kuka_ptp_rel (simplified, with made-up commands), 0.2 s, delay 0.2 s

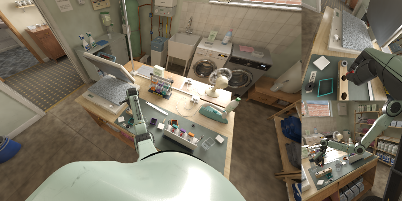R joints -48 28 77 5 -81 -11, 480 493 150, -10 -18 -98, 50 84 -21, 0, tips 22 44 148, 23 67 150, 8 54 76, -13 52 68. Torso joints 830. Base. Camera 95 41 944, 54 33 -78, 53 -85 0

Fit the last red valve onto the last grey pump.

PTP_REL {A1 -0.42, A2 3.33, A3 -9.03, A4 1.76, A5 5.16, A6 -4.36}
GRIP(0.1)
